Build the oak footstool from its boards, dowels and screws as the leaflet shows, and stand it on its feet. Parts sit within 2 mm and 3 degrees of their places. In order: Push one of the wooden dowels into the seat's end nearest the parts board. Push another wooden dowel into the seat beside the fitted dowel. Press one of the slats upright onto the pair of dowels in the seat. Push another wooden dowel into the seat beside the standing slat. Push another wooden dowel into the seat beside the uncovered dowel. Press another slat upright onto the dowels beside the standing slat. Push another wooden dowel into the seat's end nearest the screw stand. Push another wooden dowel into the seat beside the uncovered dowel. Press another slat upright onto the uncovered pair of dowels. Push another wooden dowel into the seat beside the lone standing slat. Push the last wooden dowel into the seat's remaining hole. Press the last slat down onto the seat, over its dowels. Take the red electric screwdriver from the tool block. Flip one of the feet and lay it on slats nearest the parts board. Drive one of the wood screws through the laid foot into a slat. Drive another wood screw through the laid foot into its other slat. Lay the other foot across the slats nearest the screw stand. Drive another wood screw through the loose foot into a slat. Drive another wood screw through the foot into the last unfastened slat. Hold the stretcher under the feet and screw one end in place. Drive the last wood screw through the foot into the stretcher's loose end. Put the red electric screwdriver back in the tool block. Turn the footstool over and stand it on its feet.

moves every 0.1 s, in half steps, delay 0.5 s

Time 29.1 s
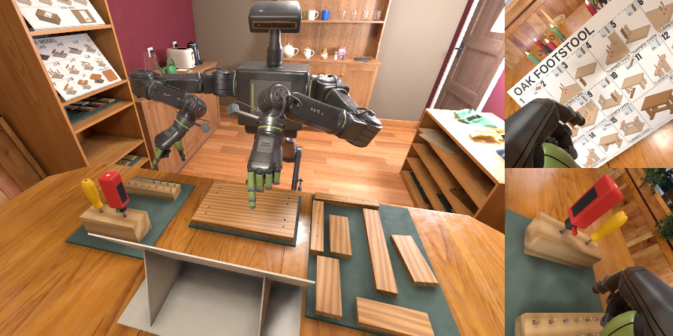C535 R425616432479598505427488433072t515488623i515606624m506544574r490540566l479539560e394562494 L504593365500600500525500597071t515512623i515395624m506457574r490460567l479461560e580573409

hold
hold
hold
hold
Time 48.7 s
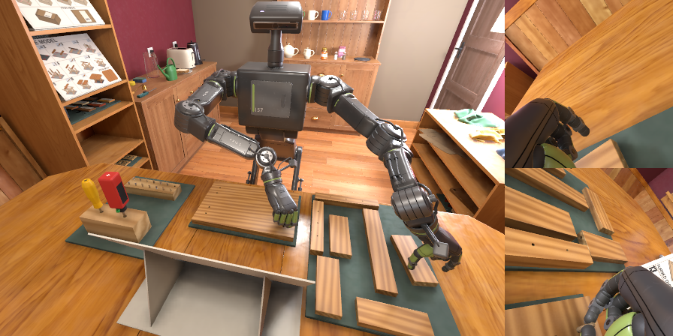C535 R525645380491598481552488416000t518537607i519553608m507545563r490543556l478541551e448575439 L613636338500600500400500509045t515495624i515412626m506457575r491460566l478461560e605586416

Rt500499500i500501500
Rt500497500i500502500
Rt500495501i500504500
Rt499493500i499508499m500499503r500499502l500500501
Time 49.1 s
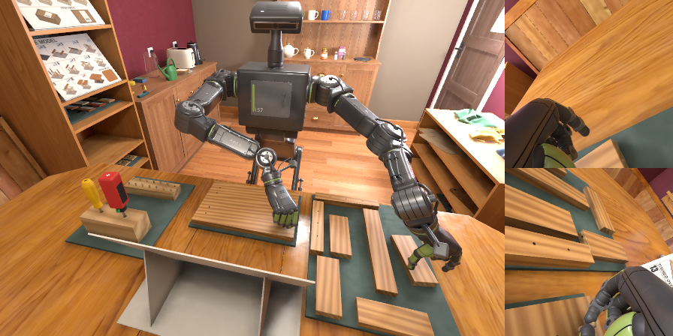C535 R525645380491598481552488416000t518538606i519553608m507545563r489543556l478541551e448575439 L613636339500600500400500509045t515495624i515412626m506457575r491460566l478461560e605586416

Rt499497500m500500506r501497504l501497503
Ri499504500m500500506r500498506l501498505
Rm500500506r500499503l501499503
R500484503506500503500m500499505r500500502l500500502
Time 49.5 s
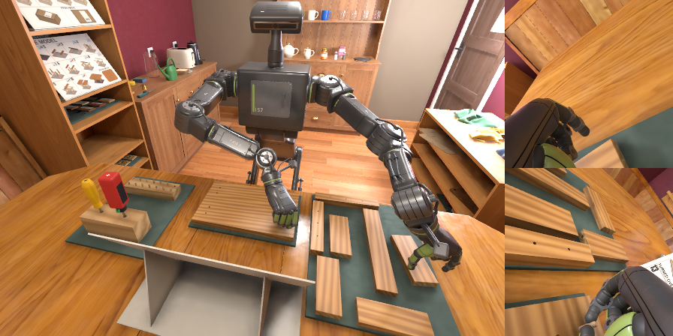C535 R525646380491598481552489415000t518536607i519555608m507545563r489543556l478541551e448575439 L613636338500600500400500509045t515495624i515412626m506457575r491460566l478461560e605586416

R500464500519502506500t500501500m500500502r500500502l500500502
R496462507529502508500m500500502
R487478520531502507500r500500502l501500502
R485494522524502506500m500500502r500500502l501500502
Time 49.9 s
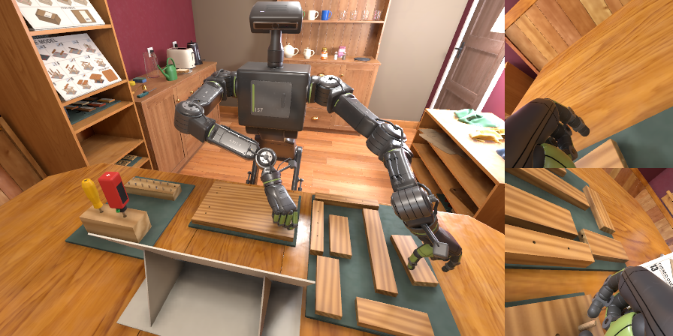C535 R525645380491598481552488415006t518532607i518562608m507544569r490540561l478539555e448575439 L613636339500600500400500509045t515495624i515412626m506457575r491460566l478461560e605586416

R491502513r500500502e507494498
R496508507
R499510504r500500501
R499514507
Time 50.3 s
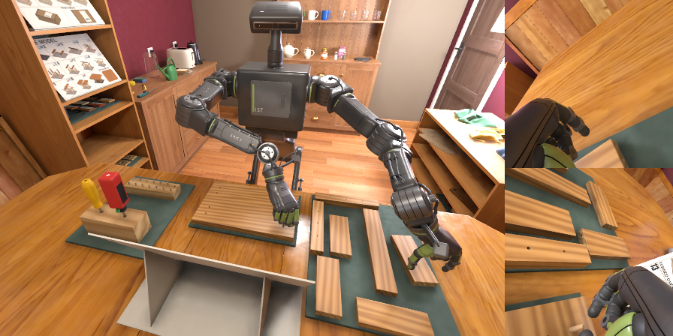C535 R524640382487599497551504414005t518532607i518562608m507543573r490540563l478539558e451568438 L613636338500600500400500509045t515495624i515412626m506457575r491460566l478461560e605586416

R499520507
R496524507i500500501
R493524507
R493522510i500501503
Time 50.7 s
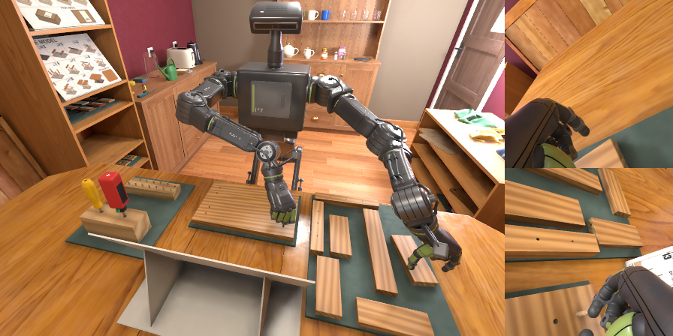C535 R522641384485599504551512414005t518533607i518562608m507543574r490540566l479539559e451567438 L613636339500600500400500509045t515495624i515412626m506457575r491460566l478461560e605586416

Ri499502504
hold
Ri499503504
Ri499502502
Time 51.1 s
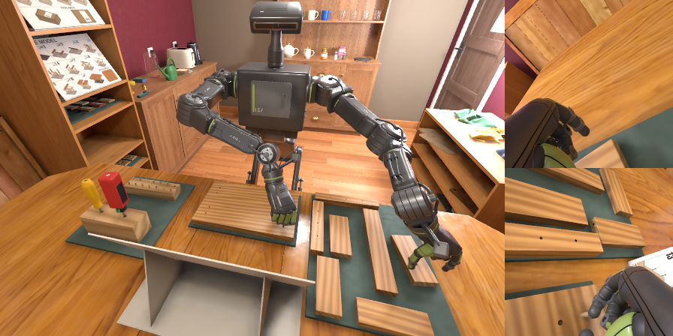C535 R523643385485599503551510414004t518533607i518561605m507543574r490540566l479539559e451569438 L613636339500600500400500509045t515495624i515412626m506457575r491460566l478461560e605586416

R494496500i499502501
R497482500
R499468501i499501500
R499462501500500500500i500500499
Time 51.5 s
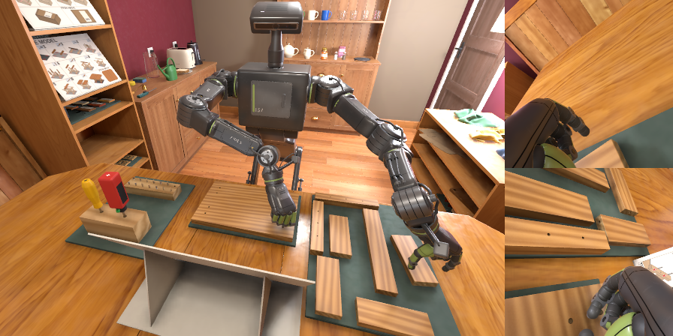C535 R523646386485599504551511415004t518533607i518561608m507543574r490540566l479539559e452570438 L613637339500600500400500509045t515495624i515412626m506457575r491460566l478461560e605586416

R500464503
R502476504i500499499
Ri500499499
hold
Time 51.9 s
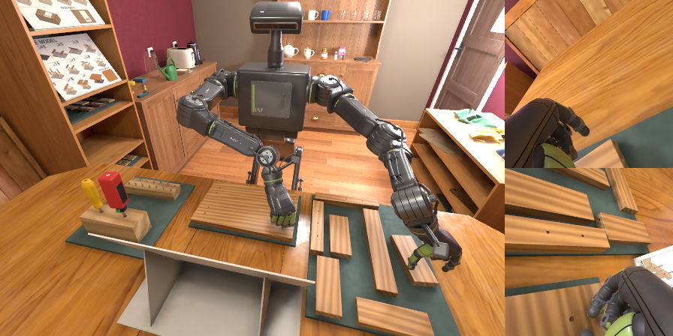C535 R523644386485599504551512415006t518533607i517563610m507544574r490540566l479539559e451568438 L613636338500600500400500509045t515495624i515412626m506457575r491460566l478461560e605586416

hold
hold
hold
R500498503
